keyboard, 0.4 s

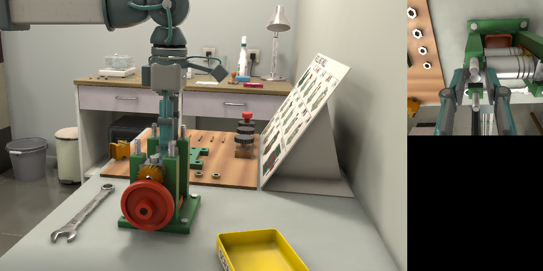R -59 199 681, 0 100 0, -14 0 -99, 29. Base. Camera 336, 1 28 96, 100 -3 0

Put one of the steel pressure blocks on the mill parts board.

> x29
